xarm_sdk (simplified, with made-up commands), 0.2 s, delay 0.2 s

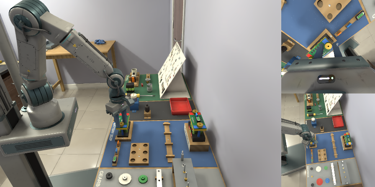R 428 -138 94, 0 0 -100, -77 -64 0, 32. Base. Camera 439 -854 623, 11 87 -48, 99 -16 -6
arm.set_servo_cartesian([428.1, -138.5, 94.0, -179.9, 0.1, -50.3])
arm.set_gripper_position(244)
base.move(0.0, 0.0, 0.0)

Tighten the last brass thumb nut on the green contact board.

arm.set_servo_cartesian([427.7, -138.7, 94.0, -179.9, 0.1, 4.7])
